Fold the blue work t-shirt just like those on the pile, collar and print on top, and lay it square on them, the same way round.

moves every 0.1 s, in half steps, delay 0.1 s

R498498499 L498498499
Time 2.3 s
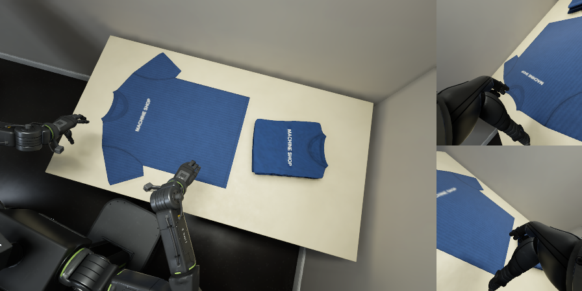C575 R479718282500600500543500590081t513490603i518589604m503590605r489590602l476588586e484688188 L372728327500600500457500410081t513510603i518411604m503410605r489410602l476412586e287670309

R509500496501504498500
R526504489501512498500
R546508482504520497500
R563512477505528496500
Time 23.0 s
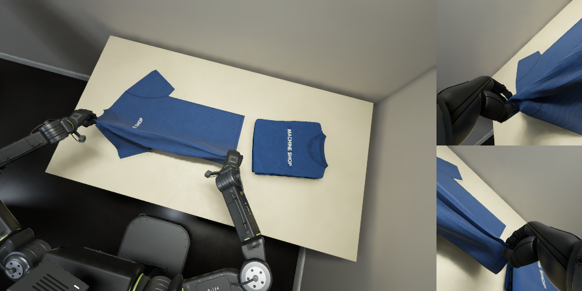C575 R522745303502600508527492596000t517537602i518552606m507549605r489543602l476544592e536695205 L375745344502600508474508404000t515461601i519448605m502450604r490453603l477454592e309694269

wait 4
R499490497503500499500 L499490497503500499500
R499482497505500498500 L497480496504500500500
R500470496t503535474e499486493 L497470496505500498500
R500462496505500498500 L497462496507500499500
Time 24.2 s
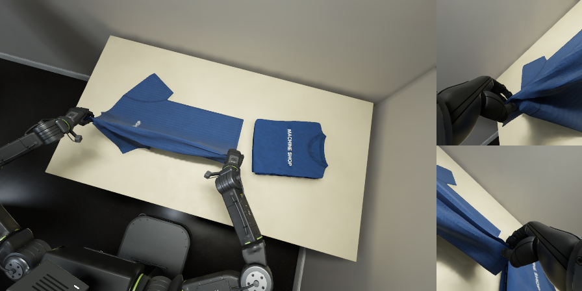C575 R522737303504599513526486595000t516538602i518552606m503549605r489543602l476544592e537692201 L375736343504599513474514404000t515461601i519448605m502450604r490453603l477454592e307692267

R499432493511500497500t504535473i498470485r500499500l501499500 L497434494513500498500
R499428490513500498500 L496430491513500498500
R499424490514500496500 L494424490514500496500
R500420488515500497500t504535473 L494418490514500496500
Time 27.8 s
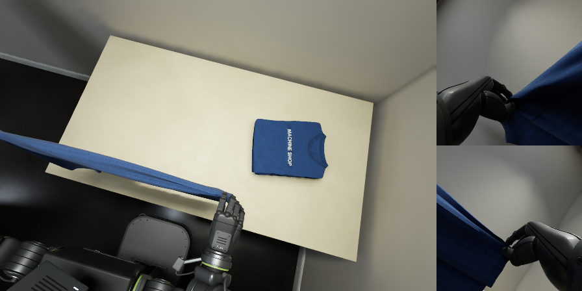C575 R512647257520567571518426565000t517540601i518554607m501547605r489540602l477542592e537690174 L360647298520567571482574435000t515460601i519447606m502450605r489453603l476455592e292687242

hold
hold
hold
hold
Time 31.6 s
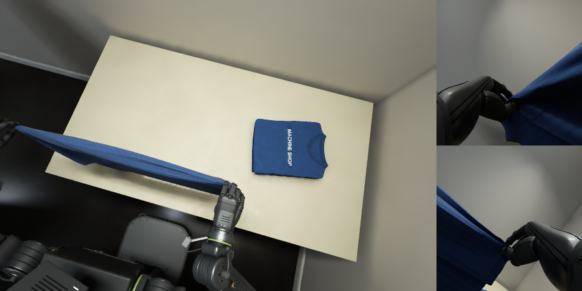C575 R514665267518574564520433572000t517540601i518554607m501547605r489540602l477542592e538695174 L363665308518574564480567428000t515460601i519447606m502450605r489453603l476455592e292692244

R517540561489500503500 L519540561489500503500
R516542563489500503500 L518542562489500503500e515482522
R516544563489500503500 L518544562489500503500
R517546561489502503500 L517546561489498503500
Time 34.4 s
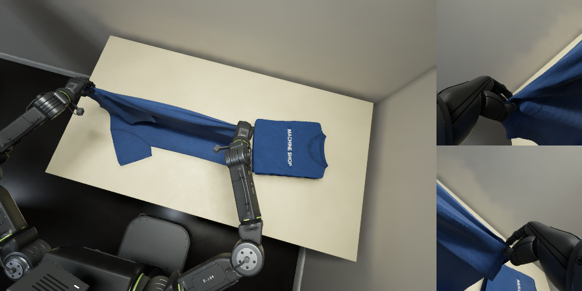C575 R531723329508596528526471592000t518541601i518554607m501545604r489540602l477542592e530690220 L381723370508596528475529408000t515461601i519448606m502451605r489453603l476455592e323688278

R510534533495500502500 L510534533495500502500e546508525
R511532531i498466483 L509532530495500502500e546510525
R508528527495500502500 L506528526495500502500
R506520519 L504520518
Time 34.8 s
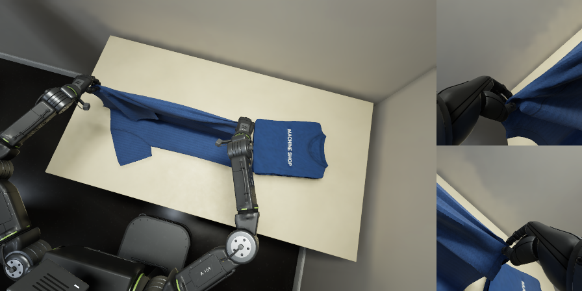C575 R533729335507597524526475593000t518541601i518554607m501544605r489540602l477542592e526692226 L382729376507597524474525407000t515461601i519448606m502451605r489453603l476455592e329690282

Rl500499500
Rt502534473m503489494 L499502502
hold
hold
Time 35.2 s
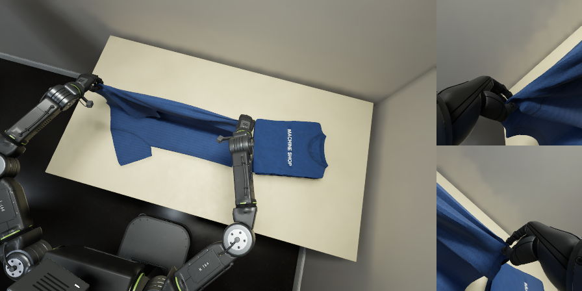C575 R534732338506597522526477594000t519541601i518554607m502544605r489540602l477542592e524693230 L383732379507597523474524406000t515461601i519448606m502451605r489453603l476455592e332691283

Rm499488493
hold
hold
Rt499533474r500499500
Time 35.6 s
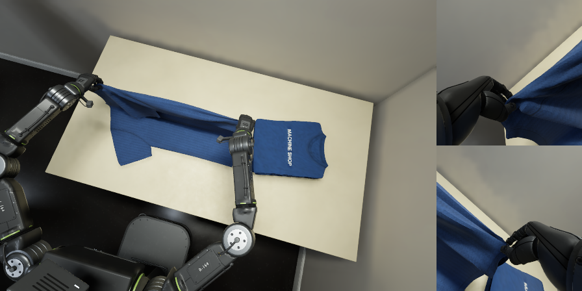C575 R534732338506597523526477594000t521542601i518554607m502539602r489540602l477541592e524693230 L383732379507597523474524406000t515461601i519448606m502451605r489453603l476455592e333691283

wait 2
Rt499533474i497465483
Ri497465482l500499500
hold
Rt499533473i497464482r500499500
hold
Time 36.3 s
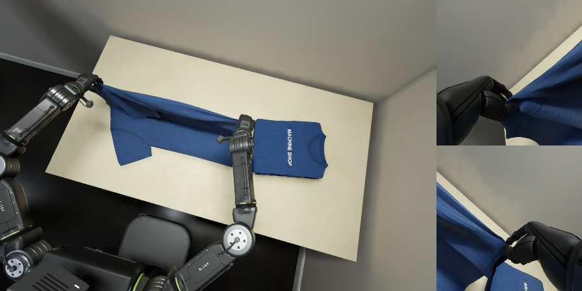C575 R534732338506597523526476594000t521543601i518555608m503538601r489539602l477540592e524693230 L383732379507597523474524406000t515461601i519448606m502451605r489453603l476455592e333691284

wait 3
R498498495 L498498495 B501500500
R498498492 L498498492 B503500500
R497500489 L495498488 B504500500
R496500486 L495500488 B505500500
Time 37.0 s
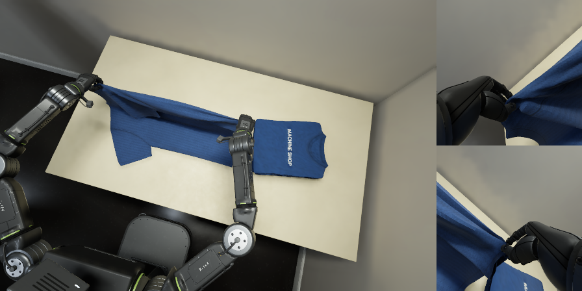C575 R534732338506597523526476594000t521543601i518555608m503537601r489538602l477540592e525693230 L383732379507597523474524406000t515461601i519448606m502451605r489453603l476455592e332691284

R493498483 L493498483 B506499500
R494498478 L493498480 B507499500
R493498476 L493498476 B508500500
R492500473 L491498475 B509500500
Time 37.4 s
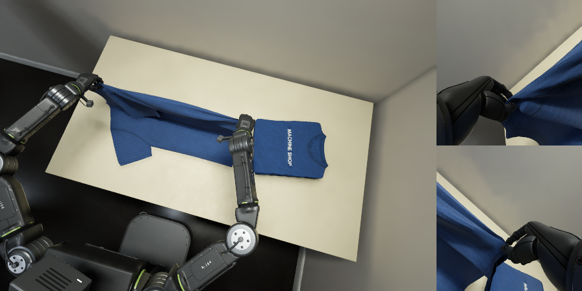C575 R534732338506597523526476594000t521543601i518555608m503537601r489538602l477540592e527693230 L383732379507597523474524406000t515461601i519448606m502451605r489453603l476455592e331691285

R489498474 L489498474 B510499500
R488498471 L489498469 B511499500
R490498467 L490498467 B512499500
R490498465 L488498464 B513499501
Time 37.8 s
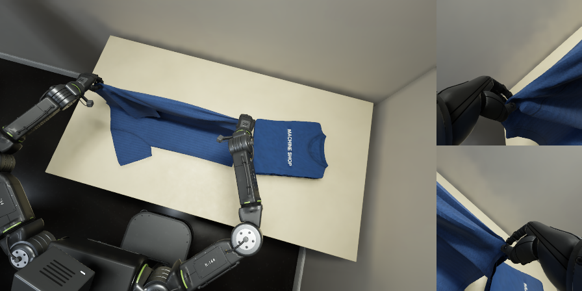C575 R534732338507597523526476594000t521543601i518555608m503537601r489538602l477540592e531692230 L383732380506597523474524406000t515461601i519448606m502451605r489453603l476455592e328691287

R488498464 L486498463 B514499501
R487498461e513494473 L487498461 B514500500
R485498460 L485500460 B515499500
R484498457 L484498457 B516499500
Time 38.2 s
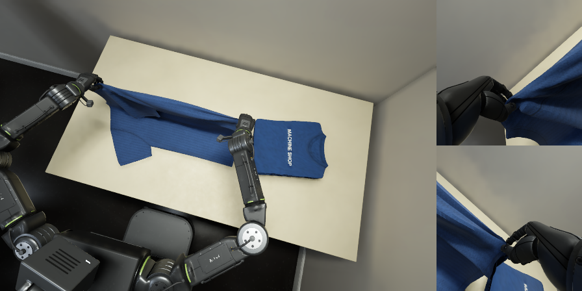C575 R534732338507597523526476594000t521543601i518555608m503537601r489538602l477540592e535692231 L383732380506597523474524406000t515461601i519448606m502451605r489453603l476455592e325691289

R485500456 L484498457e472498480 B516499500
R487500457 L485498456e471496478 B516499500
R485498453 L484498455 B517499500
R485498453 L485498453 B517499500
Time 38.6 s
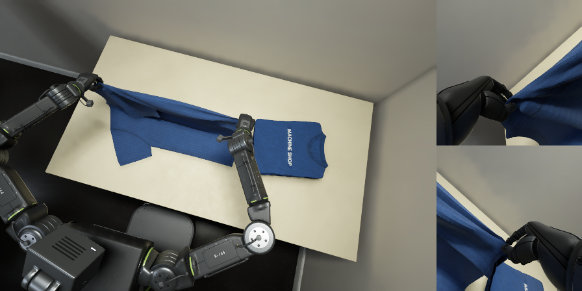C575 R534732338507597523526476594000t521543601i518555608m503537601r489538602l477540592e540692232 L383732380506597523474524406000t515461601i519448606m502451605r489453603l476455592e322690292

R485498453 L484500455 B517499500
R485498453 L485500453 B517499501
R485498453 L485498453 B517499501
R485498453 L485498453 B517499500
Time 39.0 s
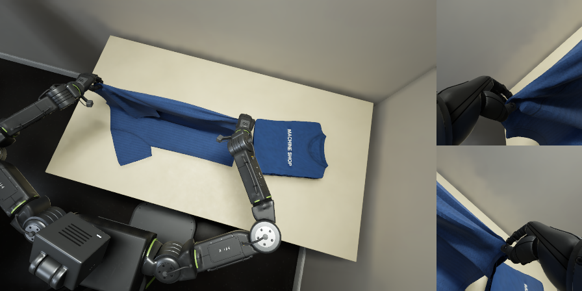C575 R533732338507597523526476594000t521543601i518555608m503537601r489538602l477540592e545693233 L382732379507597523474524406000t515461601i519448606m502451605r489453603l476455592e318692295

R485498453 L485498453 B517499500
R485498453 L484498455 B517499500
R485498456 L484498455t505466474 B517499500
R485498456 L484498455 B517499500
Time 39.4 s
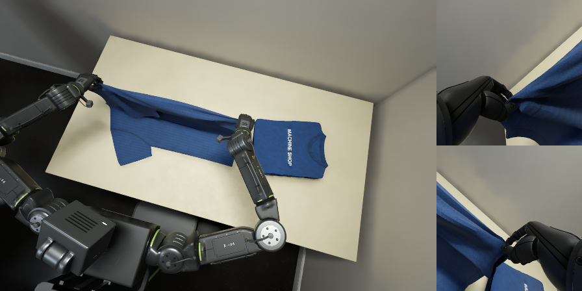C575 R533732338507597523526476594000t521543601i518555608m503537601r489538602l477540592e548695234 L382732379506597523474524406000t515461601i519448606m502451605r489453603l476455592e316693297

R484500457e506502469 L485498456 B516499500
R486500458 L484500457i497529486r500503499 B515499500
R486498458 L485498460m502513494 B514499501
R488498459 L487498461 B514499501
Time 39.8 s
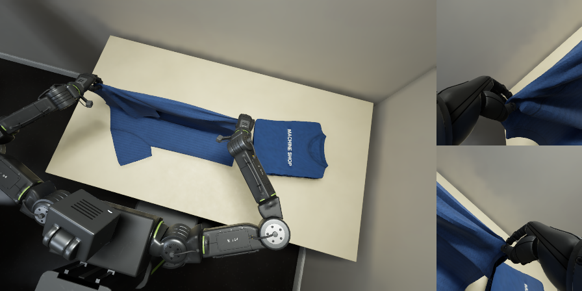C575 R533732338506597523526476594000t521543601i518555608m503537601r489538602l477540592e551696235 L382732379507597523475524406000t515461601i519448606m502451605r489454603l476455592e314695299

R489498462 L488498464 B513499500
R489498466 L489500466m501514493l500501500 B513500500
R490498467 L489500466i498529485r501503499 B512500500
R489498469 L487500470 B511499500
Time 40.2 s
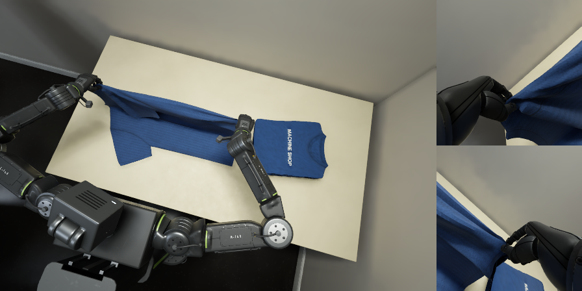C575 R533732338506597523526476594000t521543601i518555608m503537601r489538602l477540592e554697236 L382732379506597523475524406000t515461601i518448606m502451605r489454603l476455592e313697301

R490498472 L490498472t505465473 B509499500
R492500473 L492496473 B508499500
R493498476 L493498476 B508500500
R493498480 L493498480 B507500500
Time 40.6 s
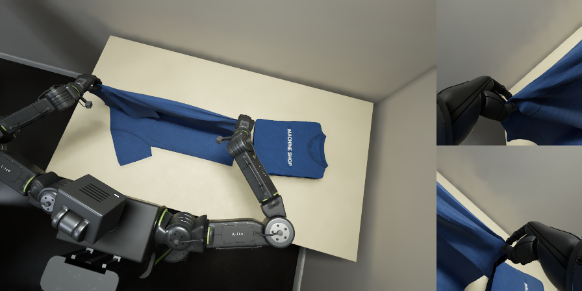C575 R533732337506597523525476594000t521543601i518555608m503537601r489538602l477540592e555699236 L382732378507597523475524406000t514461601i517448606m500452605r489455603l476456592e312698301

R494498485 L492500485 B505500500
R496498486 L493498487 B504499500
R498498487 L496498486 B503500500
R499500490 B502500500
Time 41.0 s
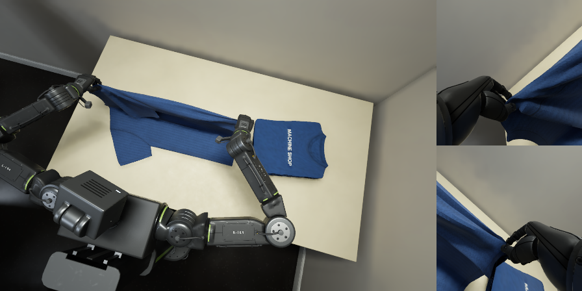C575 R533732337506597523525476594000t521543601i518555608m503537601r489538602l477540592e556700236 L382732378507597523475524406000t514461601i517448606m500452605r489455603l476456592e311699302

R498500495
hold
hold
hold
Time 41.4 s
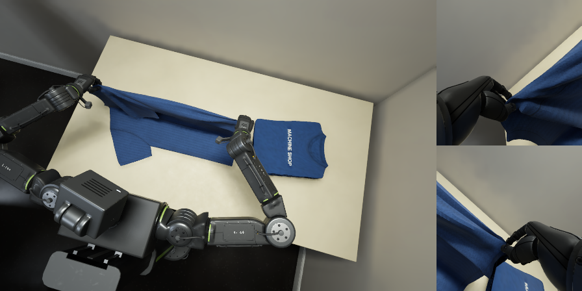C575 R533732337506597523525476594000t521543601i518555608m503537601r489538602l477540592e556700236 L382732378507597523475524406000t514461601i517448606m500452605r489455603l476456592e311700302

hold
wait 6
R502506505 L503506506
R503514515497500501500 L506512515497500501500
R507522524 L509522525
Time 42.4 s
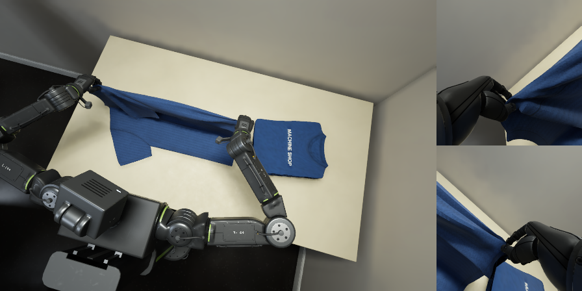C575 R533732337506597523525476594000t521543601i518555608m503537601r489538602l477540592e556700237 L382732378506597523475524406000t514461601i517448606m500452605r489455603l476456592e311699303

R508528532495502502500 L511526534496500503500
R509534537 L513532539496500503500
R509538541495502502500 L514536542495500502500
R512542545495500502500 L515540547495500502500
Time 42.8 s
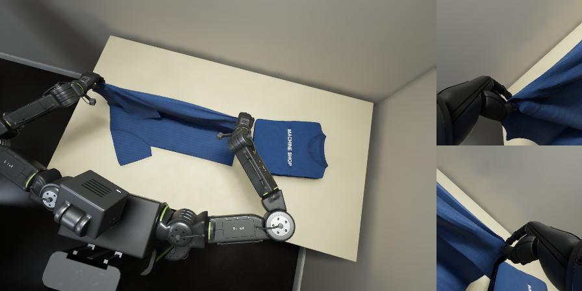C575 R534736342506598520526479594000t521543601i518555608m503537601r489538602l477540592e556699241 L384736383505598521474521406000t514461601i517448606m500452605r489455603l476456592e314698307

R512544550495500502500 L516546550495502502500
R513550552495500502500 L518550555495502502500
R514552558493502501500 L520552559495502502500
R515556560492502502500e484496571 L521556562492500502500e552496555
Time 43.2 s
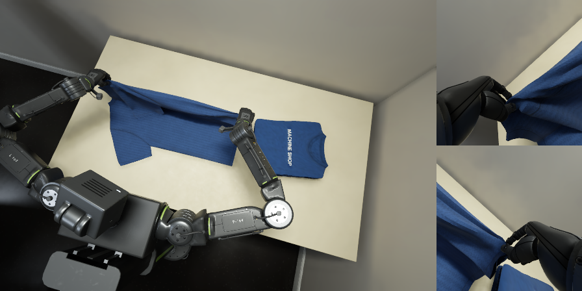C575 R536744350505598517526483595000t521543601i518555608m503537601r489538602l477540592e555698250 L386743391505598517473518405000t514461601i517448606m500452605r489455603l476456592e319698314

R514558562492502502500e480498574 L521558562492500502500e556496556
R514560562492500502500e478500574 L520560563492500502500
R515560565493500501500 L522560564494500503500
R516560563493500501500 L522560564494500503500
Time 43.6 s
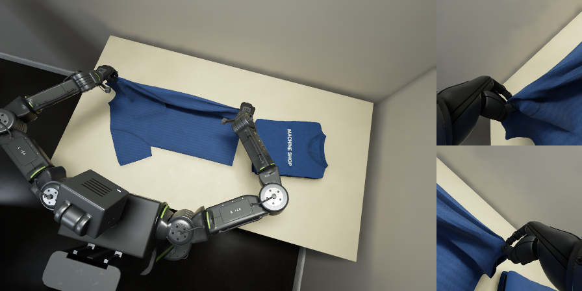C575 R538753360503599512527488596000t521543601i518555608m503537601r489538602l477540592e553698261 L390753401504599512473512405000t514461602i517448606m500452605r489455603l476456592e328697322

R516560563493500501500 L523562563492500502500
R514560562494500503500 L522562560492500502500
R513558560494500503500 L520560559
R513556555495502502500 L518558555495498502500
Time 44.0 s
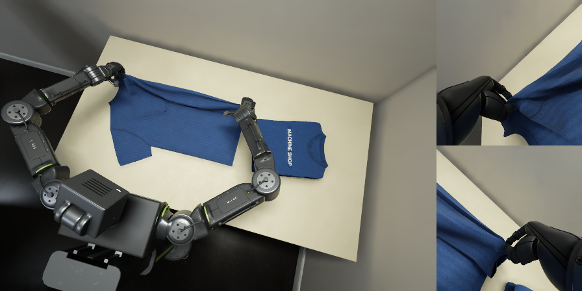C575 R541765371502600506527494596000t521543601i518555608m503537601r489538602l477540592e547702276 L393764413502600506472506404000t514461602i517448606m500452605r489455603l476456592e341701332

R513554552495502502500 L518556551495498502500
R511552547 L515554547495500502500
R511550542496500500500 L514550542496500503500
R509544537496500500500 L511546538497500501500
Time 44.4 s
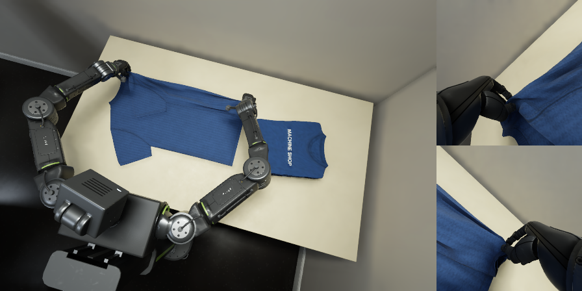C575 R543773379501600503527497596000t521543601i518555608m503537601r489538602l477540592e542706283 L396772420501600503473503404000t514461602i517448606m500452605r489455603l476456592e349706336

R510540533 L510542533497500501500
R508534527497500501500 L508536527
R506530522 L506530522499500502500
R504520514 L504520514
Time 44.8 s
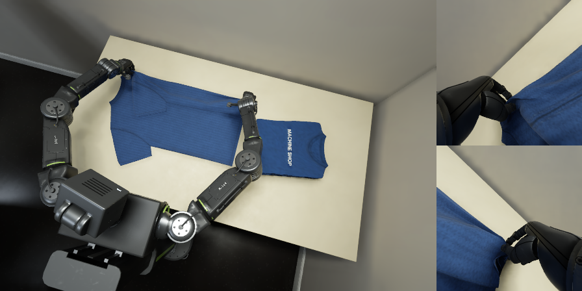C575 R544780385500600500527500596000t521543601i518555608m503537601r489538602l477540592e536712290 L398780426501600500472500404000t514461602i517448606m500452605r489455603l476456592e359713339

Rm501495498
R500502500
Rm501495497
Rm500494496
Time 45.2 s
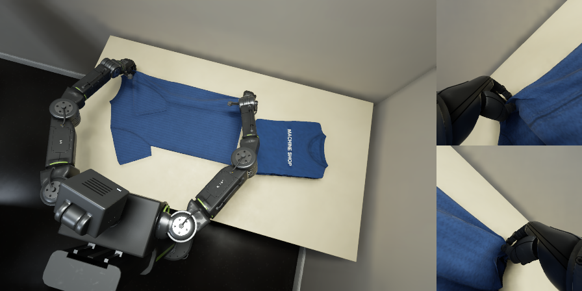C575 R545782387500600500527500596000t522543601i518555608m505538602r489538602l477540592e533715293 L398782428500600500472500404000t514461602i517448606m500452605r489455603l476456592e363716340

hold
hold
R498496499i497463482 L499496497
R500494500503500499500 L500494500503500499500
R503490504505500498500t499532474 L499490506505500498500
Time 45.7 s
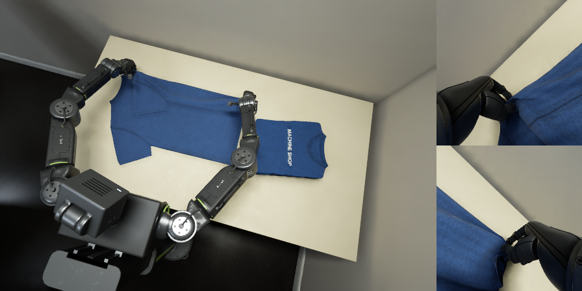C575 R545782387500600500527500596000t522544600i518555608m504535601r489538602l477540592e533715293 L398782429500600500472500404000t514461602i517448606m500452605r489455603l476456592e363716340

R505488507510500499500 L500488509509500496500
R507488513513500498500 L500488513512500495500
R506490515514500496500 L500490516514500496500
R508494515515500494500 L500494516515500497500
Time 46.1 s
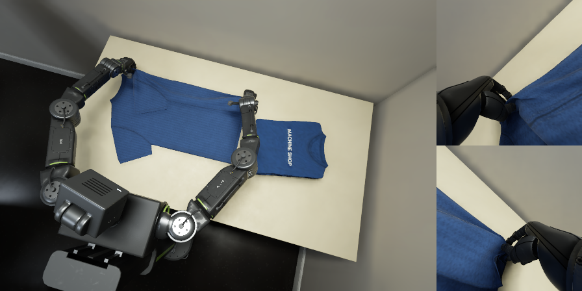C575 R546781389501600505527495596000t522545600i518556608m504534600r489538602l477540592e533715293 L398781431502600505472505404000t514461602i517448606m500452605r489455603l476456592e363716340

R507498517515502494500 L502498517515500497500
R507502517514502496500 L503502515514500496500
R506506515513500498500 L504506514511498497500
R503506511511500497500 L505506512511498497500
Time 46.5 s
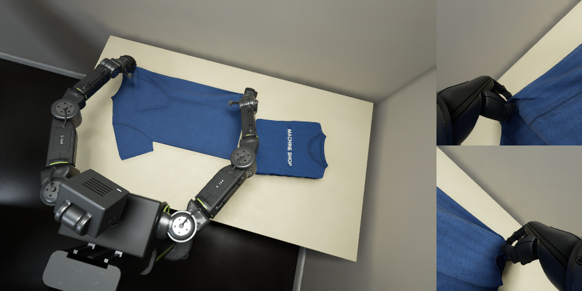C575 R547781392504599512527488596000t522545600i518556608m504534600r489538602l477540592e532716294 L399781434503599512472512405000t514461602i517448606m500452605r489455603l476456592e364718340

R502506508508500498500 L504506509
R500504504 L503504504505500498500
hold
hold
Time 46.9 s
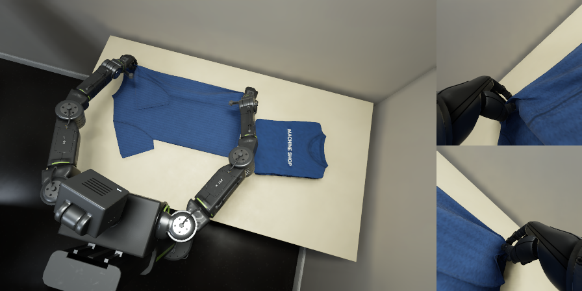C575 R548782394505599516527483595000t522545600i518556608m504534600r489538602l477540592e531718294 L399782436505599516473517405000t514461601i517448606m500452605r489455603l476456592e366720340

hold
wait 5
Rt498530475i497464483m500499499 L500496496t505466475i499529486
R498496499503500499500t496520487i498470488m500503501r500503500l500502500 L501496498503500499500t503477486i499522491m503509496r500500499l500498500
R499496502t492497500i499486495m499512504r500510501l499509500 L502496501t499497499i500509497m503502499r500496500l500495500
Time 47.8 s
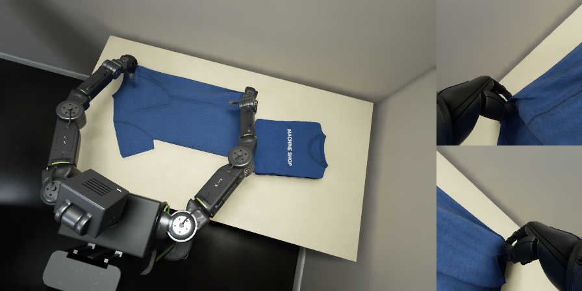C575 R548782395505598517527483595000t522545600i518556608m504535600r489539602l477541592e531718295 L400782437505598517473518405000t515461602i518448606m501452605r489455602l476455592e367720340

R500496504503500499500t491488504i499490497m499512505r500508500l499509501 L501496503t498509503i500503499m502499500r500495500l500494500
R500498504503500499500t490481504i500496497m499518505r500511500l500510500 L501496503503500499500t497514503i499499499m502495500r500492500l500493500
R500498504503500499500t489485503i500493497m499513504r500504500l501504499 L501496503i499501499m501498500r500497500
R501498503503500499500t490483501i500499497m500516503r500507500l500507499 L502498501504500500500t498512500i500495499m501494500r500494500l500493500
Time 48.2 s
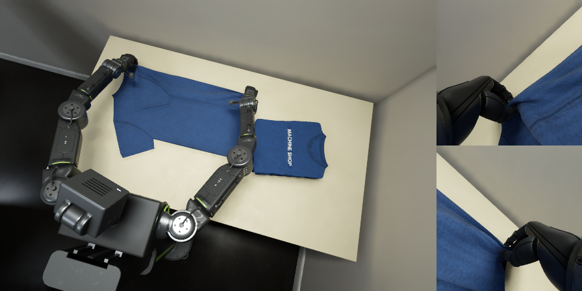C575 R548782396505598518527481595006t516531604i518553606m503547604r489549602l476551592e530719295 L400782438505598518473519406010t513471605i518449605m503449605r489448602l476449592e368721340

R501496503503500499500t494490500i499498498m500510502r500502500l500503500 L504498502t500502500i500498500m500499500r500499500l501497500
R501496503504500497500t497488499i500507499m500510500r500507500l500508500 L504498502503500499500t500504500i500493501m500494500r500494500l501493500
R499496502t502499500i500505501m500500499r500504500l500504500 L504496502503500499500t501501500i500497501m500497500r500497500l500496500
R499498502503500499500t504498500i500509502m500502499r500508500l500508500 L502496501t500505500i500494500m500494500r500494500l500493500
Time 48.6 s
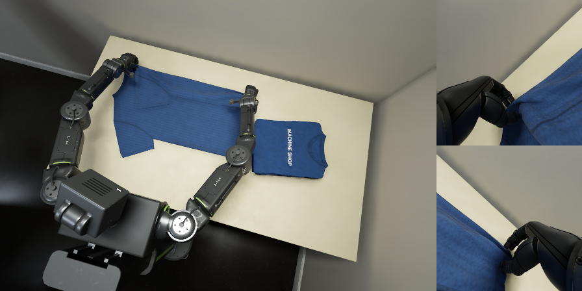C575 R549782397506598519526480594028t508517604i518554604m503561606r489555602l477557592e529720296 L400782439505598519473520406021t512478605i518444606m504444605r489443602l477442592e370722340

R499498502503500499500i500507501r500506500 L502496501503500499500t500501500i500499500m500499500r500499500l500499500
R500498504504500500500t502497500i500507501m500504500r500507500l500506500 L502496501503500499500t500506500i500494500m500494500r500494500l500495500
R500494504t501499500i500503500m500501500r500502500l500502500 L502494501t500502500i500498500m500499500r500499500l500499500
R499484502t501498500i500503500m500502500r500503500l500503500 L500484500503500499500t500505500i500495500m500495500r500496500l500496500
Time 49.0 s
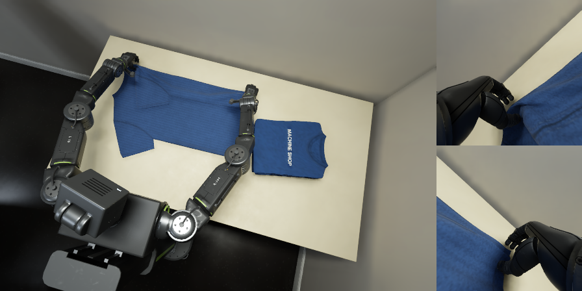C575 R549782398506598521526478594034t512516604i518562605m503563605r489563602l476564592e527720297 L401782440506598521473521406030t512482605i518439606m504439605r489438603l477437592e372723340

R498472499500500500500m500502500 L501474498t500501500i500499500m500499500r500499500l500499500
R497458496t500498500e507472499 L500458496500500500500t500503500i500497500m500497500r500497500l500497500
R495448493497500501500t500498500i500502500m500502500r500502500l500502500 L498448492497500501500i500499500
R494440485 L497438485t500503500i500498500m500498500r500497500l500497500e466450504
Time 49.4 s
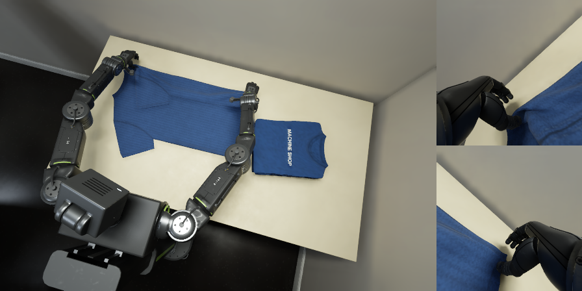C575 R549778399506598521526478594037t513515604i518564605m503565605r489565602l476566592e528719297 L401778441506598521473522406036t512485605i518436606m504436605r489436603l477434592e372721340

R493434480496502500500t500498500i500502500m500502500r500502500l500502500 L497432480497500501500e461440504
R491428475495500502500 L495428472495500502500t500502500i500498500m500498500r500498500l500498500e454438498
R488424468495500502500t500497500i500502500m500502500r500502500l501502500 L492426464i500498500m500498500
R484422462495500502500t500498500 L492422457493500501500t500502500i500497500m500498500r500498500l500498500
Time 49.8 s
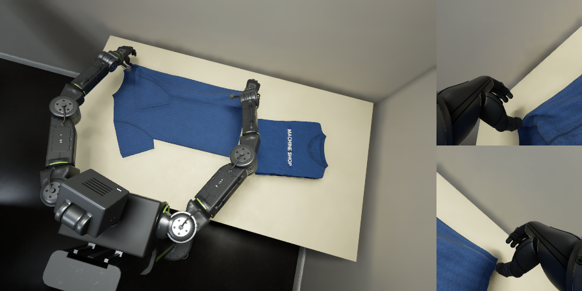C575 R548767397505598519527480594041t512513604i518566605m503567605r489567602l476568592e532711294 L401767439505598519473520406041t512487605i518434606m503434605r489433603l477432592e365712341

R481420455495500502500t500498500i500502500m500502500r500502500l500502500 L491420450493500501500m500498500
R478420449495500502500t500498500 L491420445493500501500t500502500i500498500m500498500r500498500l500498500
R476422444494500503500t500498500i500502500m500502500r500502500l500502500e531446455 L491422441495500502500t501502500i500498500m500498500r500498500l500498500e445444479
R475426441492500502500t500498500i500502500r500502500 L491426436494500503500t501503500i500498500m500498500r500498500l500498500e450442475
